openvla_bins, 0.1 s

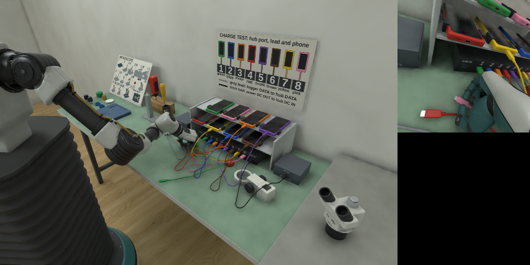R -51 67 1222, -2 73 69, 96 -17 21, 2, tips 18 33 106, 18 57 108, 6 44 74, -10 41 66, -22 39 60. Base. Camera 1442, -4 -85 -52

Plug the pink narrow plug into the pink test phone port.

128 128 128 128 128 128 0 130 134 125 130 123 125 128 128 126 128 128 126 128 128 126 128 128 128
